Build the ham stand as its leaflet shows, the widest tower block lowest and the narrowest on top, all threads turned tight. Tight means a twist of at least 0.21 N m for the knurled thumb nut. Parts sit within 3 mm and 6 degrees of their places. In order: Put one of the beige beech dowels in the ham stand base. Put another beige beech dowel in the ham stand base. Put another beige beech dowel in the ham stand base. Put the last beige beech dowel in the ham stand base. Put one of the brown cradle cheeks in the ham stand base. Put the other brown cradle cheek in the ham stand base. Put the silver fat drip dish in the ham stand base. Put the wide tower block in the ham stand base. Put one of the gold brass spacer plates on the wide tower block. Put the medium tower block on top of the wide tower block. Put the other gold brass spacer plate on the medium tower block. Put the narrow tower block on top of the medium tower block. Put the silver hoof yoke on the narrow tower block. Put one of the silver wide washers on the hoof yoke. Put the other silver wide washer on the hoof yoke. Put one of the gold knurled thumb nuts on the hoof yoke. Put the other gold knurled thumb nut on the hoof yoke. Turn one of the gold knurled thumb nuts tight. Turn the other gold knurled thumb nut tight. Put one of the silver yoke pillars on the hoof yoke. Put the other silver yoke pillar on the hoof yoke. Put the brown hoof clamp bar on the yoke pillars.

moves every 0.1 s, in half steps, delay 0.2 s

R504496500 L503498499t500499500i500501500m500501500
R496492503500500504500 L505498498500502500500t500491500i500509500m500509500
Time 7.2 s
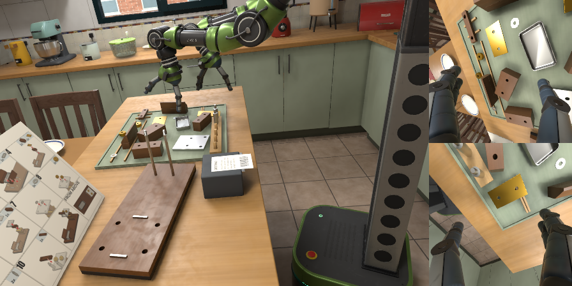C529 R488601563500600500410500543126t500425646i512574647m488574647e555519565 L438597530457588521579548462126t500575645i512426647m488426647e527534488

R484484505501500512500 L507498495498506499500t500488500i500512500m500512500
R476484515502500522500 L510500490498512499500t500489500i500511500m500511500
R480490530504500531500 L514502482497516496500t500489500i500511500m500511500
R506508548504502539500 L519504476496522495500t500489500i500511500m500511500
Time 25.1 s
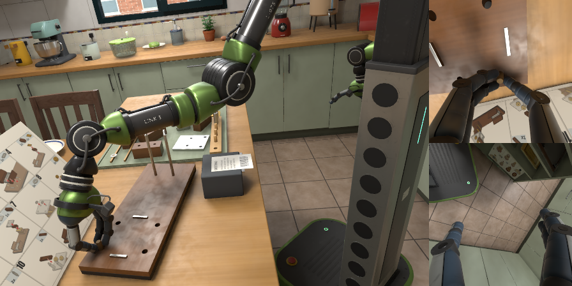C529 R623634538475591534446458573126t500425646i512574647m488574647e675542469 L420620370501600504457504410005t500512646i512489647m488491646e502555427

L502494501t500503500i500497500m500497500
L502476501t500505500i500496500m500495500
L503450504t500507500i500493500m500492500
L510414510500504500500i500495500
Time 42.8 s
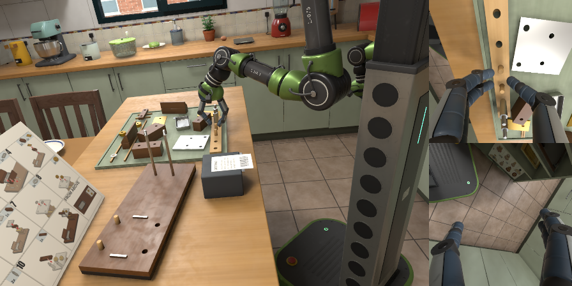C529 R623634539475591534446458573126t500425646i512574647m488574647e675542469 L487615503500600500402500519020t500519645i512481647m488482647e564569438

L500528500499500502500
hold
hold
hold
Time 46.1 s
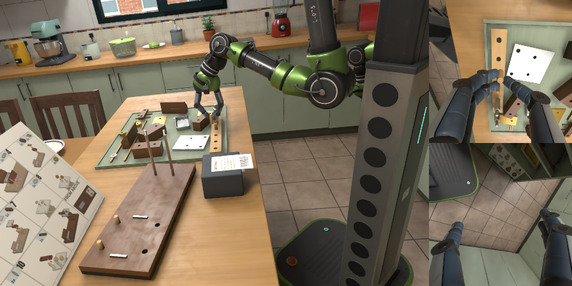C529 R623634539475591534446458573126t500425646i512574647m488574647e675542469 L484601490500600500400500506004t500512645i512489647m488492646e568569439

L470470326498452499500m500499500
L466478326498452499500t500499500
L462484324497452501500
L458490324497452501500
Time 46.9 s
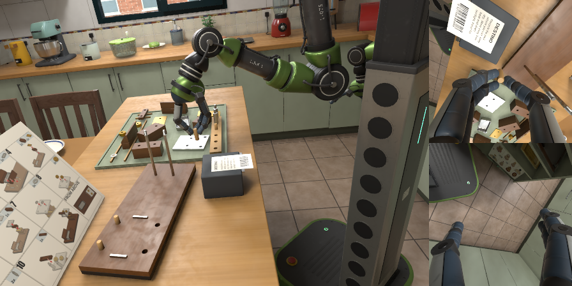C529 R623634539475591534446458573126t500425646i512574647m488574647e675542469 L474591439501600502409501459005t500513646i512489647m488491646e567570457

L445512326497452501500
L444516328497452501500
L439520329497454501500
L438526331497454501500
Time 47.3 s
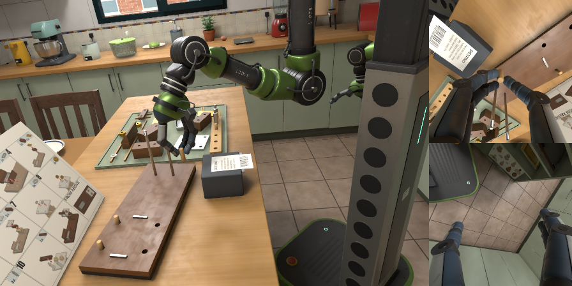C529 R623634539475591534446458573126t500425646i512574647m488574647e675542469 L466592413500600502422501438006t500513646i512489647m488491646e551572455

L433536336496456500500i500502499
L431546344496456500500
L435564362496462500500
L444578384496468500500
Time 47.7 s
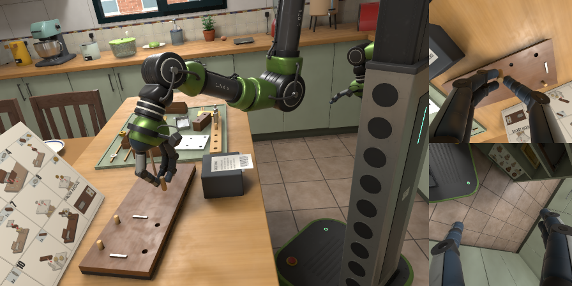C529 R623634538475591534446458573126t500425646i512574647m488574647e675542469 L456596388500600502439501421005t500512646i512488647m488491646e534571445

L458580421497478501500
L475570453
L488548480
hold
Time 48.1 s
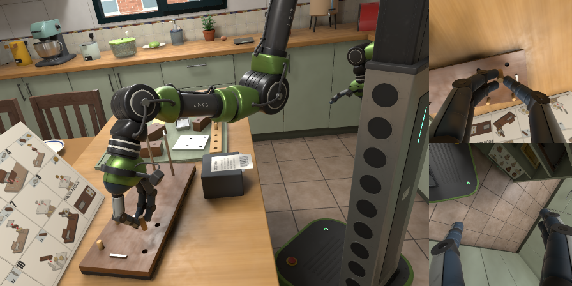C529 R623634538475591534446458573126t500425646i512574647m488574647e675542469 L447606369501600501454501411005t500512646i512489647m488491646e523566435

L498510499
hold
hold
hold
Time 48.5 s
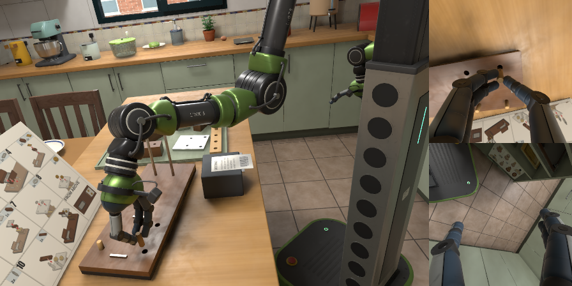C529 R623634538475591534446458573126t500425646i512574647m488574647e675542469 L446612366500600500456500410005t500512646i512489647m488491646e522566434

L502502501497498505500
L505504503495498509500
L508514502
L507522504497500505500
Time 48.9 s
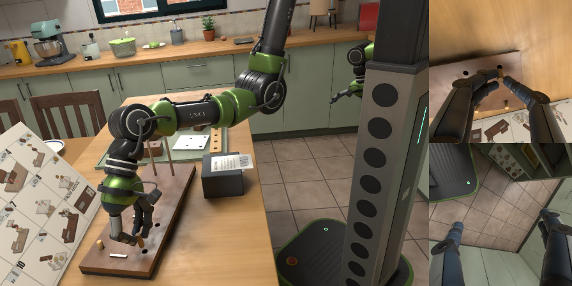C529 R623634538475591534446458573126t500425646i512574647m488574647e675542469 L445613366500600500456500410005t500512646i512489647m488491646e522566434

L504524502
L502526501
L500528500
L502528501
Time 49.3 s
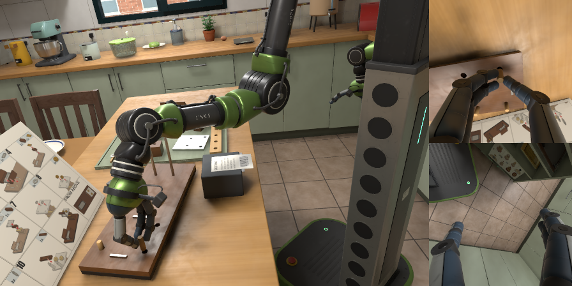C529 R623634538475591534446458573126t500425646i512574647m488574647e675542469 L446615366496600498457497410005t500512646i512489647m488491646e524567435

L502520501
hold
L501504503
hold
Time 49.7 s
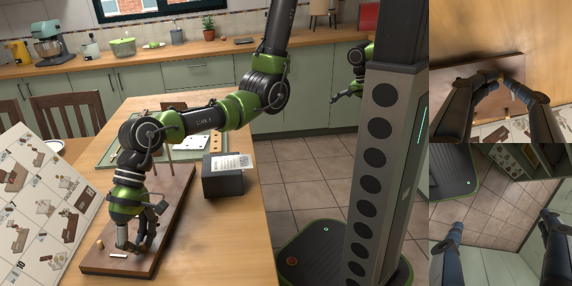C529 R623634538475591534446458573126t500425646i512574647m488574647e675542469 L446620366496600498457497410005t500513646i512489647m488491646e524567435

L501500503
hold
hold
hold
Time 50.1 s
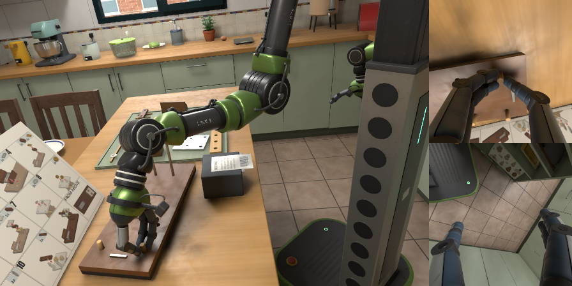C529 R623634538475591534446458573126t500425646i512574647m488574647e675542469 L446620366496600498457497410005t500512646i512489647m488491646e524567435

hold
hold
L501498503
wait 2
Li500501500
L502498501t500499500i500501500
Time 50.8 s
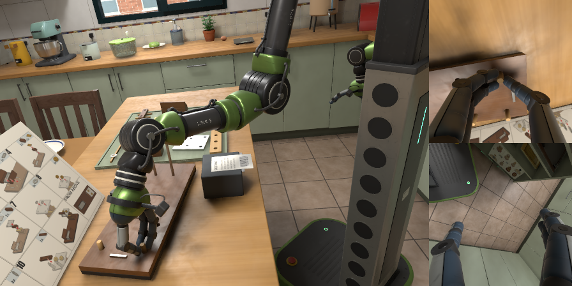C529 R623634538475591534446458573126t500425646i512574647m488574647e675542469 L446620366496600498457497410005t500513646i512489647m488491646e524567435

Lt500502500i500498500m500498500
L502494501t500503500i500497500m500497500
L502478501t500505500i500496500m500495500
L503454504t500506500i500494500m500492500
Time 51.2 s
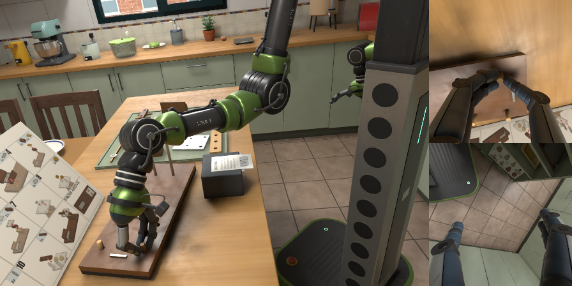C529 R623634538475591534446458573126t500425646i512574647m488574647e675542469 L446620366496600498457497410007t500513646i512488647m488490646e524567436

L504420514500502500500
L508392527500506500500
L514376555500516500500
L522372582500524500500
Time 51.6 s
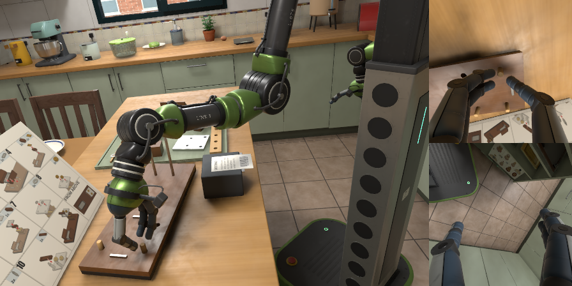C529 R623634538475591534446458573126t500425646i512574647m488574647e675542469 L446615366496600498457496410018t500519646i512483647m488484646e524567436

L530382611501534498500
L534396631501540498500
L539414645501544498500
L542428656501546498500
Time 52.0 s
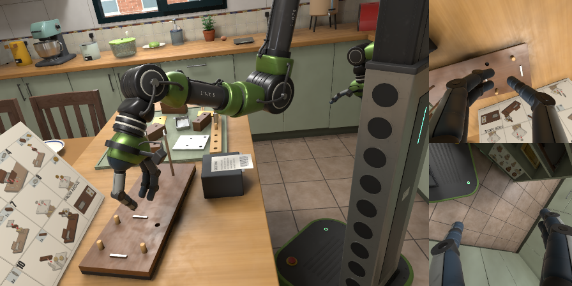C529 R623634538475591534446458573126t500425646i512574647m488574647e675542469 L449595378496600498446496416021t500520646i512481647m488482646e528568439

L543440661502548496500
L543452666502550496500
L544462668502550496500
L544470668502550496500
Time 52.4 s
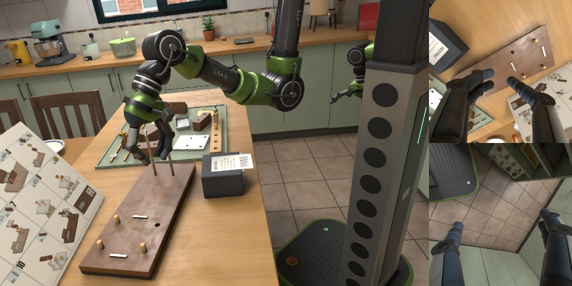C529 R623634539475591534446458573126t500425646i512574647m488574647e675542469 L456584401496600499428496431021t500520646i512481647m488482646e536571447

L546478669502550496500
L545484671501552498500
L545492671501552498500
L545498671501552498500
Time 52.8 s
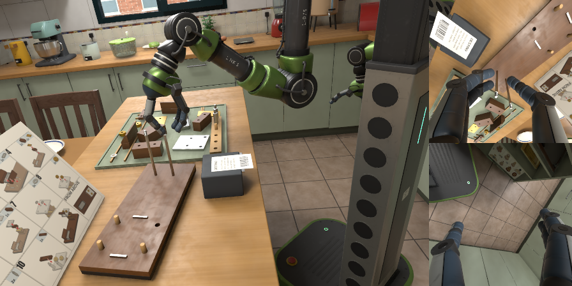C529 R623634539475591534446458573126t500425646i512574647m488574647e675542469 L462579426497600499412497452021t500520646i512481647m488482646e547572453

L545504671501552498500
L545510671504552497500
L545518671502552496500
L544526668502552496500
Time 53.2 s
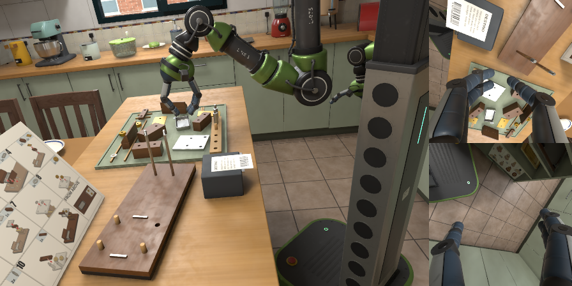C529 R623634539475591534446458573126t500425646i512574647m488574647e675542469 L469578452498600499403498477021t500520646i512481647m488482646e558572454

L544534668501550498500
L543542666503550499500
L543552663503550499500
L542564660501548498500
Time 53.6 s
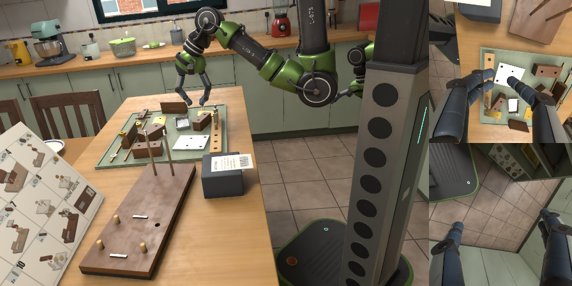C529 R623634539475591534446458573126t500425646i512574647m488574647e675542469 L476582477499600499400499503021t500520646i512481647m488482646e562571449

L541580653501546498500
L537594644501542498500
L531608621503536499500
L525614595503528499500
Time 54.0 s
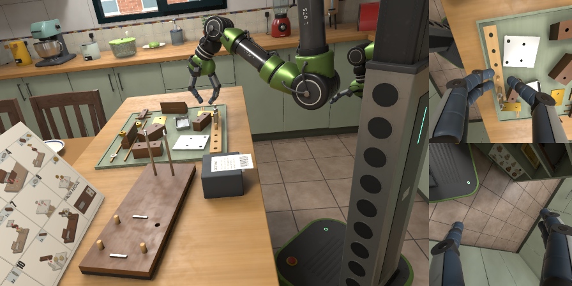C529 R623634539475591534446458573126t500425646i512574647m488574647e675542469 L482590498499600499403500525021t500520646i512481647m488482646e560571445

L517606561503520499500
L511586535
L505558516
hold
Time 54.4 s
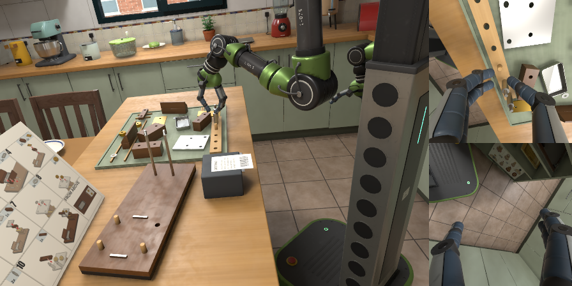C529 R623634539475591534446458573126t500425646i512574647m488574647e675542469 L486607514500600499409500542021t500520646i512481647m488482646e557571444

hold
L502504501
hold
hold
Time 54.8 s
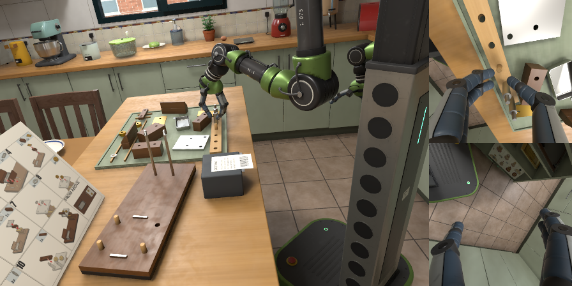C529 R623634539475591534446458573126t500425646i512574647m488574647e675542469 L487613516500600500410500543021t500520646i512481647m488482646e557571443

L501512498
L503524499
L503536499
L503542499
L501542498
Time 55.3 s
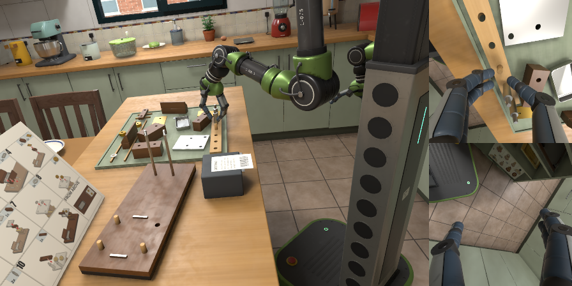C529 R623634539475591534446458573126t500425646i512574647m488574647e675542469 L487615516500600500410500543021t500520646i512481647m488482646e558571443

L501538498
L500526500
hold
hold
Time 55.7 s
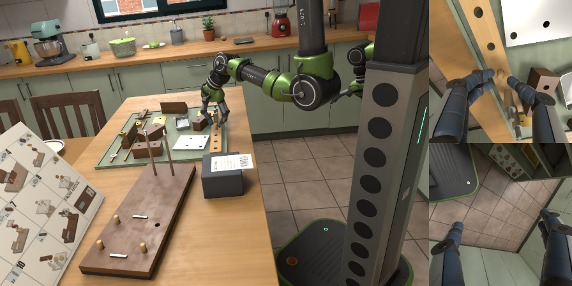C529 R623634539475591534446458573126t500425646i512574647m488574647e675542469 L487620515500600499410500543021t500520646i512481647m488482646e558571442

hold
hold
Lt500495499i500505499m500504500
Lt500494499i500506499m500505500
Lt500494500i500506500
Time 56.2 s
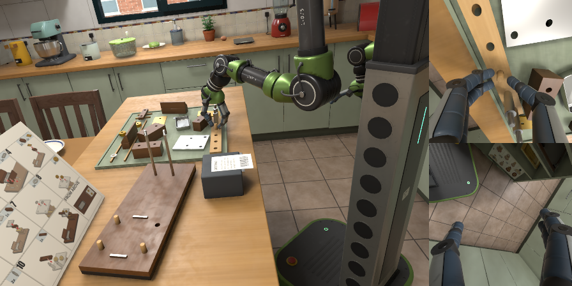C529 R623634539475591534446458573126t500425646i512574647m488574647e675542469 L487622515500600500410500543021t500520646i512481647m488482646e558571442

Lt500495500i500505500m500505500
Lt500498499i500501499m500502499
Lt500491496i500507497m500508497
Lt500487494i500510496m500510496
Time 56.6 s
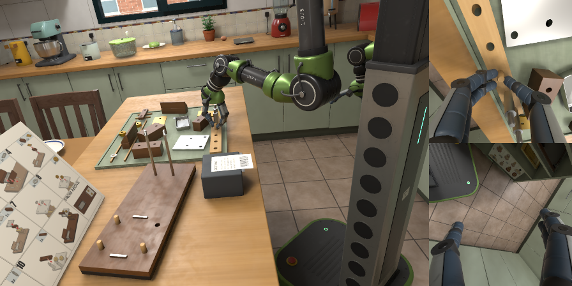C529 R623634539475591534446458573126t500425646i512574647m488574647e675542469 L487622515500600500410500543008t500513646i512488647m488487647e558571442

Lt500486494i500512496m500511496
Lt500487494i500515494m500509496
Lt500490495m500505498
Lt500492497i500513495m500502500
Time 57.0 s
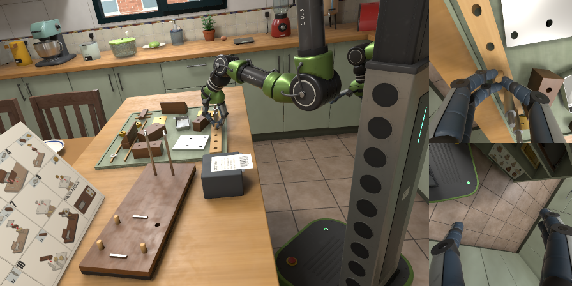C529 R623634539475591534446458573126t500425646i512574647m488574647e675542469 L487622515500600500410500543000t500508643i512487646m488497643e558571442

Lt500494498i500512496m500500501
Lt500495498i500511496
L500496500t500497499i500510497m500498501
L500482500t500498500i500508497m500497501
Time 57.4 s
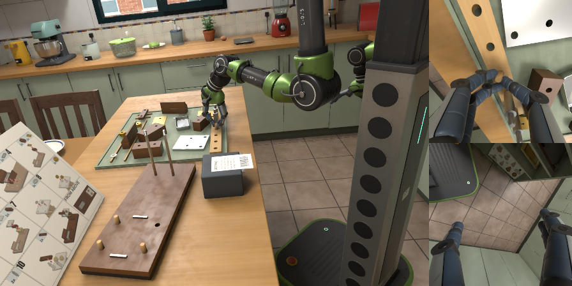C529 R623634539475591534446458573126t500425646i512574647m488574647e675542469 L487622515500600500410500543000t500508644i512487647m488498643e558571442

L501460498t500499500
L499428488500496500500t500499500i500506498m500497501
L497400471500488500500t500499500m500497501
L495390436500474500500t500500499i500505498m500497501
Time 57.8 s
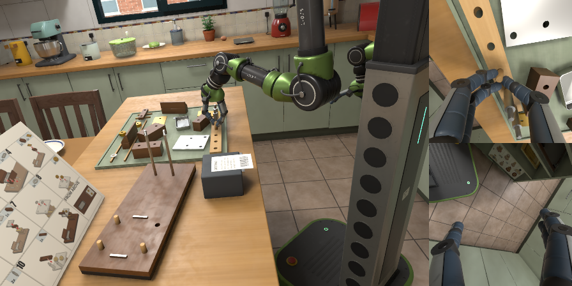C529 R623634539475591534446458573126t500425646i512574647m488574647e675542469 L487620515500600500410500543001t500510645i512488647m488496644e558571442

L493392403498460499500t500500499
L489408372499446497500i500504499m500498501
L486426352499436497500t500497499i500505498m500501500
L483444339499430497500t500493498i500508497m500503499
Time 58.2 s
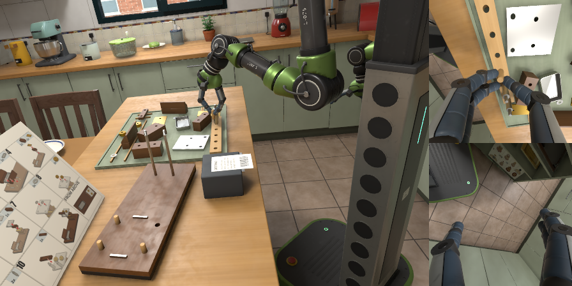C529 R623634539475591534446458573126t500425646i512574647m488574647e675542469 L486605508499600500406499534004t500511645i512488646m488493645e560570441

L480458333496426498500t500491497i500509496m500505498
L475468333496424498500
L472478331496422498500t500494498i500509497m500502499
L467484331496422498500t500496499i500508497m500499500
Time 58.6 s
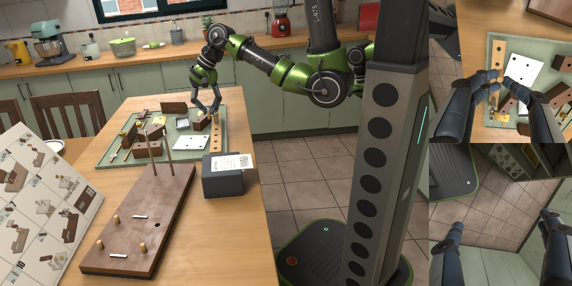C529 R623634539475591534446458573126t500425646i512574647m488574647e675542469 L483594482501600501400501495001t500510644i512488646m488495644e568569441

L466490330498422499500t500498499i500507497m500498501
L461496330497420501500t500498499m500497501
L457500330497420501500t500499500i500506498m500497501
L453504332496420500500m500498501
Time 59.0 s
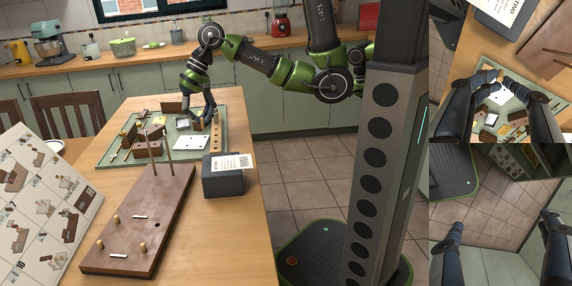C529 R623634539475591534446458573126t500425646i512574647m488574647e675542469 L479592460502600501408502461001t500510645i512488646m488496644e571569449

L449508332496420498500t500497499i500506498
L446512333496422498500
L443518334496422500500
L440522337497424501500t500497499i500505498
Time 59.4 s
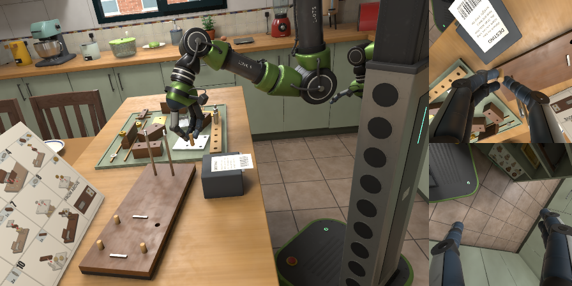C529 R623634539475591534446458573126t500425646i512574647m488574647e675542469 L470592432502600502435502424003t500511645i512489646m488493645e561571455

L439528338497424501500t500498499
L434538343497426501500
L433548349495430502500
L439564368495438502500
